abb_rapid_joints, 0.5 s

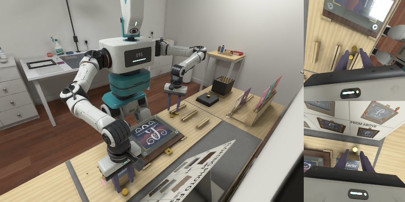R joints 75 42 -64 51 -108 96 7, 585 -422 74, 0 2 -100, -2 -100 -2, 45. L joints 91 28 -97 111 -91 83 22, 391 76 74, 0 0 -100, -87 -49 0, 43. Torso joints 343. Base. Camera 864 -563 626, -61 58 -53, 68 74 3
T_ROB_R: MoveAbsJ [75.1,42.3,-63.6,51.4,-107.9,95.6,6.7], vmax, fine, tool0;
T_ROB_R: g_MoveTo 44.9;
T_ROB_L: MoveAbsJ [91.4,28.2,-97.4,110.8,-91.2,83.1,21.8], vmax, fine, tool0;
T_ROB_L: g_MoveTo 43.5;
Set_torso [342.6];
Set_base [0.0,0.0,0.0];

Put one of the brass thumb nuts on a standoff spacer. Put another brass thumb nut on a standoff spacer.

T_ROB_R: MoveAbsJ [74.3,41.9,-64.0,50.8,-108.5,94.1,6.5], vmax, fine, tool0;
T_ROB_L: MoveAbsJ [90.4,28.2,-98.3,110.8,-92.7,82.3,22.0], vmax, fine, tool0;
Set_base [-0.1,0.0,0.0];
